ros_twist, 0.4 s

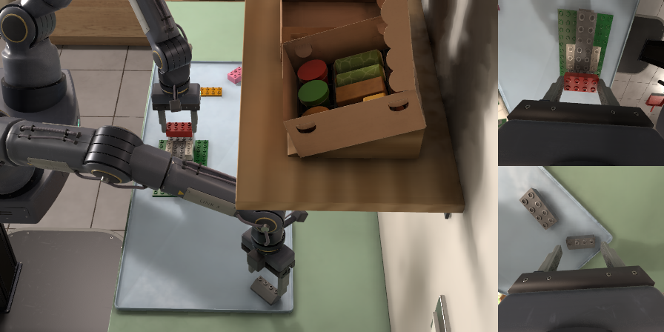R 654 -366 56, 0 0 -100, 72 -69 0, 75. L 434 33 119, 0 0 -100, -100 -2 0, 62. Base. Camera 646 -1363 1449, -2 69 -72, 100 2 -1

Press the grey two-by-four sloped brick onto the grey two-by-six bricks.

right_twist: {linear: {x: -0.002, y: -0.001, z: -0.057}, angular: {x: 0.00, y: 0.00, z: 0.00}}
right_gripper: {position: 0.075}
left_twist: {linear: {x: 0.001, y: -0.004, z: -0.043}, angular: {x: 0.00, y: 0.00, z: 0.00}}
left_gripper: {position: 0.053}
cmd_vel: {linear: {x: 0.000, y: 0.000}, angular: {z: 0.000}}
